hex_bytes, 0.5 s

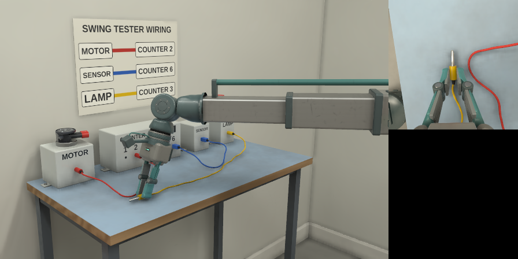R -130 406 1003, -25 94 -23, -67 0 74, 13. Base. Camera 426, 0 23 97, 100 0 0

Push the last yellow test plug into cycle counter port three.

80C87D5C46FD7FDACAFFF800800800
